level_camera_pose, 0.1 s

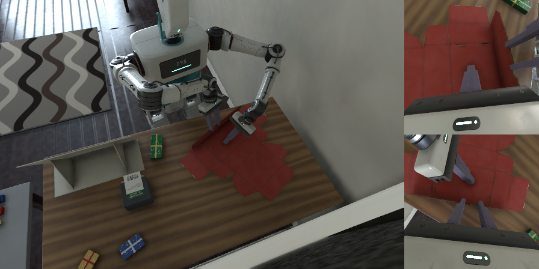R 96 949 644, 18 96 -23, -70 -4 -71, 40. L 166 1022 591, -49 84 -24, -69 -21 70, 0. Base. Camera 1042, 3 85 52, 100 -3 0
R524737411518596477430496429040 L542755398451584476431479570000 B500500500

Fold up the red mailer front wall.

R524738411517596477430496429011 L542756398450584477432479570000
